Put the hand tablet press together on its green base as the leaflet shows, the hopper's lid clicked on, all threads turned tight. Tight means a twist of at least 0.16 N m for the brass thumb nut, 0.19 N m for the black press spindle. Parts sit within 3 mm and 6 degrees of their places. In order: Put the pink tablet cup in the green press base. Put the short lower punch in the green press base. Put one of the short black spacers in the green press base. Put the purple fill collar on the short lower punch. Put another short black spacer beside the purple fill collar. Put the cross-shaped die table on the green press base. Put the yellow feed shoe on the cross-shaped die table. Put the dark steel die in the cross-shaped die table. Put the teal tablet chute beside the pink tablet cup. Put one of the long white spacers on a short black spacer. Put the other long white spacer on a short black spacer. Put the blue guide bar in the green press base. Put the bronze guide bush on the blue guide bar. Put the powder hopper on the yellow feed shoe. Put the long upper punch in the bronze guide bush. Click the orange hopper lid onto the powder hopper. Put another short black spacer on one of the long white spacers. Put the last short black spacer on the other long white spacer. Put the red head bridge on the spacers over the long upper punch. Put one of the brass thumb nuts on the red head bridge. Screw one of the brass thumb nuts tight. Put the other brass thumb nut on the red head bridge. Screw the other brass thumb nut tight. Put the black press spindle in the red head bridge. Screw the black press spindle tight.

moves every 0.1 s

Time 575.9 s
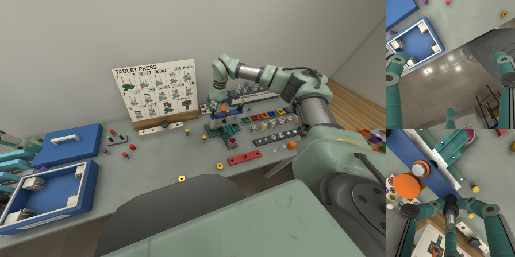C551 R531622379500600500420500441022t500481647i517510646m484510647e586557335 L399557276500600500595500531142t500582647i571459647m429459647e361522222

R500502499
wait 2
Rt500507497i493497497m509493495
Rt500505498i495498498m506495497
Rt500502499i498499499m502499499
R501499499500501501500t500499500i501500500m499500500
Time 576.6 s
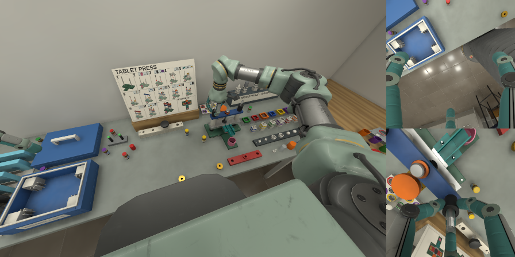C551 R531622379500600500420500441023t500481647i518510646m484510647e586558335 L398557276500600500595500531142t500582647i571459647m429459647e361522222

Rt500498500i502501500m498501500
R501498499500500500500t500499500i500501500m499500500
R500490499t500499500i501501500m499501500
R500480499t500496500i503502500m497502500
R500466498t500490500i509505500m491505500
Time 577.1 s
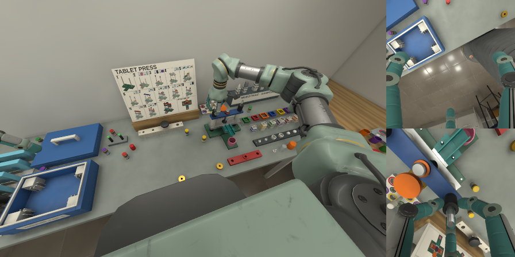C551 R531619379500600500419500441028t500478647i520511646m481511647e586556335 L399557276500600500595500531142t500582647i571459647m429459647e361522222

R502458497500498500500t500497500i503502501m496502500
R505458495500493500500t500491500i508505501m492504500
R509466490500487500500t500497499i502501500m497502499
R516481480500481500500t500491500i507504500m492504500
R523495472500476500500t500498500i502501500m497501500
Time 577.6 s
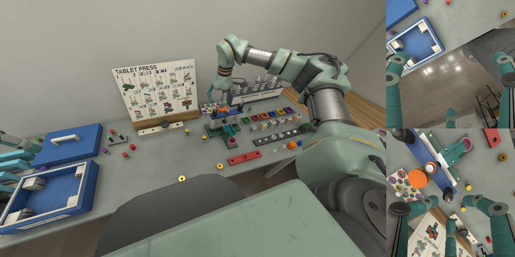C551 R533604376500600500429500430048t500468646i528516647m472516647e590547333 L399557276500600500595500531142t500582647i571459647m429459647e361522222

R529509466500470500500t500492500i507504500m493504500
R530518464499466501500t500497500i503502500m497502500
R529525464499463500500t500492500i508504500m493504500
R528529466499463500500t500497500i503501500m497502500
R526533469500463500500t500495500i505502500m495503500
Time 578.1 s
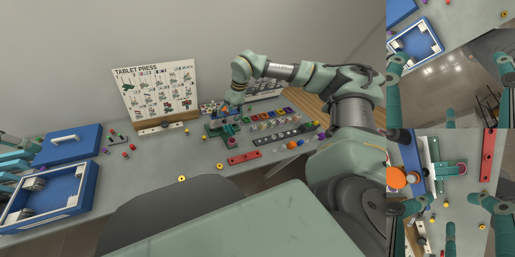C551 R546612360500600500476500403066t500459647i535520647m465520647e606550323 L398557276500600500595500531142t500582647i571459647m429459647e360522222

R523535472500464500500
R520538475500467500500
R516539480500472500500
R511534487500479500500
R505526493500486500500
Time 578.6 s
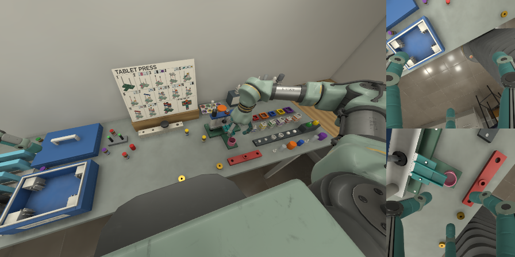C551 R555630350500600500526500403071t500457647i538521647m462522647e615556316 L398557276500600500595500531142t500582647i571459647m429459647e360522223

R502514497
R500505498500498500500
R500499499
hold
hold
hold
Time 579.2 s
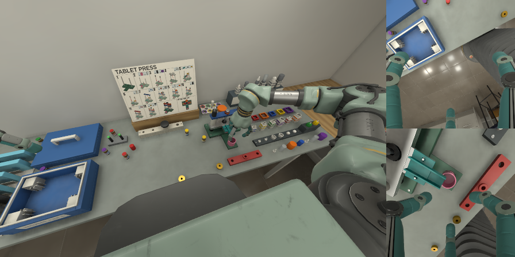C551 R555634349500600500531500405071t500457647i538521647m462522647e615557316 L398557276500600500595500531142t500582647i571459647m429459647e361522223

B499499499
B493497495
B484495490
B479494487
B485495491
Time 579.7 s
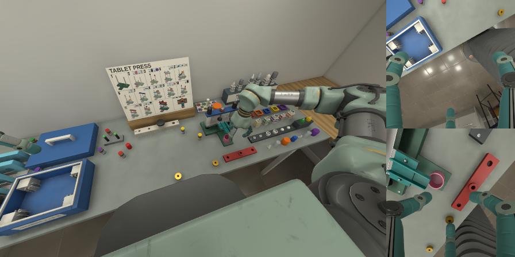C551 R556634348500600500531500405071t500457647i538521647m462522647e615557316 L399557276500600500595500531142t500582647i571459647m429459647e360522222

hold
hold
hold
hold
hold
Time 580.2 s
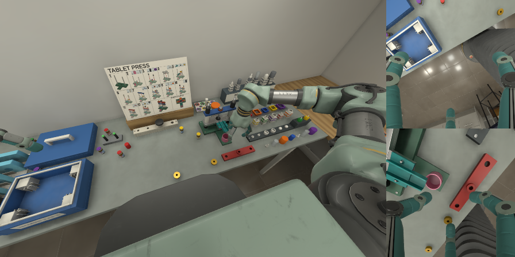C551 R556634349500600499531499405071t500457647i538521647m462522647e615557314 L398558277500600499595500531142t500582647i571459647m429459647e362522222

hold
hold
hold
hold
hold
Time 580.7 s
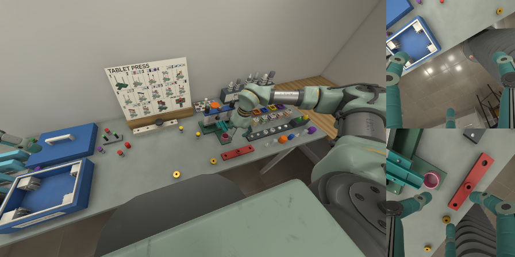C551 R555634350500600500531500405071t500457647i538521647m462522647e614557316 L398557277500600500595500531142t500582647i571459647m429459647e360522223

hold
R504503494
R510508487
R517516479
R520523475
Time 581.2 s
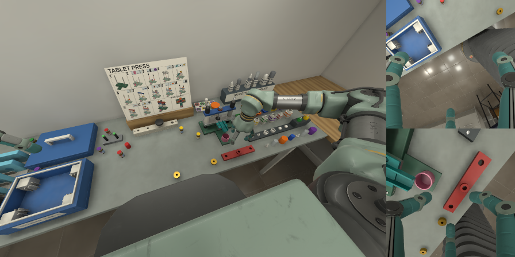C551 R559638345500600500531500405072t500457647i538521647m462522647e618558313 L398557276500600500595500531142t500582647i571459647m429459647e361522222

R520529475
R517530478
R512526485
R507520491
R503511496
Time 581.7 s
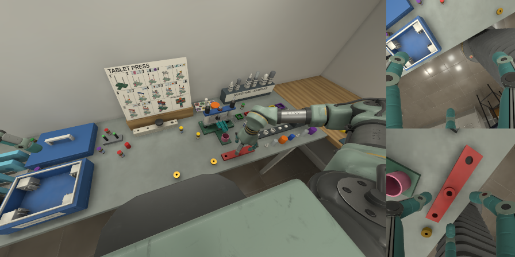C551 R566651337500600500531500405072t500457647i538521647m462522647e622562307 L398557277500600500595500531142t500582647i571459647m429459647e360522223

R501504497
hold
hold
hold
R501507499
R502516499
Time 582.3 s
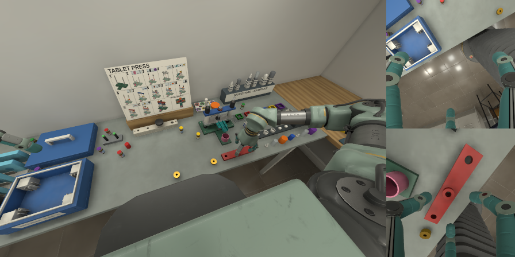C551 R566652337500600500531500405072t500457647i538521647m462522647e622563307 L398557277500600500595500531142t500582647i571459647m429459647e360522223

R503527498
R503530499
R501528501
R499521504
R499512504
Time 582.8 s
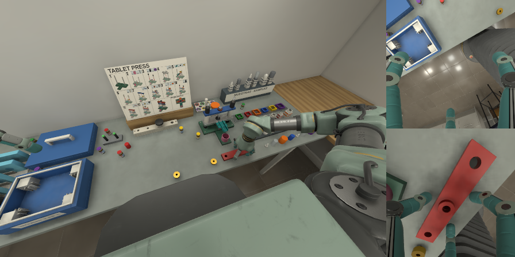C551 R566665338500600500531500405072t500457647i538521647m462522647e619569309 L398557277500600500595500531142t500582647i571459647m429459647e360522223

hold
R500500500
Rt500504500i496497500m503497500
Rt500505500m504497500
Rt500505500m504497500
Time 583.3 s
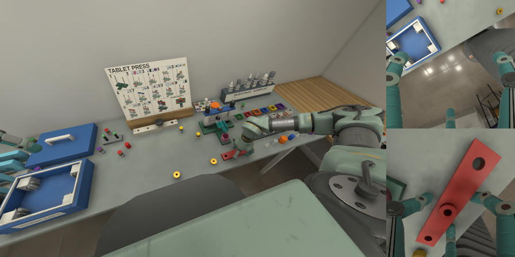C551 R566666338500600499531499405069t500459647i537521647m463522647e618569310 L398557277500600500595500531142t500582647i571459647m429459647e361522223

Rt500505500i495497500m504497500
Rt500505500m504497500
Rt500505500i495497500m504497500
Rt500505500i495497500m505497500
Rt500502500i499500500
Rt500500499m505497500
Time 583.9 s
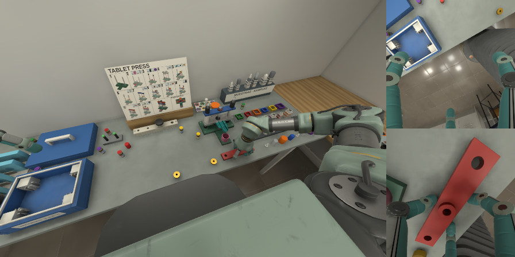C551 R566666338500600500531500405058t500466647i533520647m467520647e618569310 L398557277500600500595500531142t500582647i571459647m429459647e361522223

hold
Rm505496500
Rt500500501
Rt500499501m505496500
Rt500502500i496497499m503497499
Rt500507498i491494498m507495498
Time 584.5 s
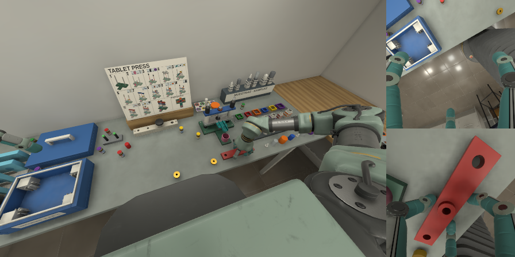C551 R566666338500600500531500405056t500465647i532519647m470518647e618569310 L398557277500600500595500531142t500582647i571459647m429459647e361522223

Rt500511496i487492496m512492495
Ri490493497
Rt500512497i492493498m509492497
Ri495492498m505491498
Ri496492498
hold
Ri497491498m503491498
R501498499
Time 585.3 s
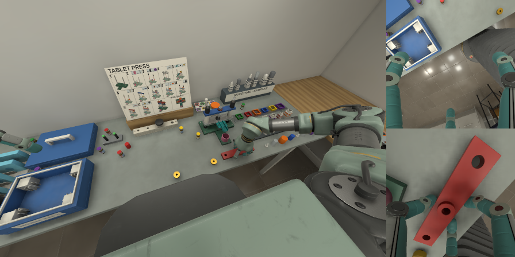C551 R566666338500600500531500405047t500466646i525517645m476516645e618569309 L398557277500600500595500531142t500582647i571459647m429459647e361522223

R501490499
R500478499i498491498m502490498
R498461501
R497446503e508475497
R495434508
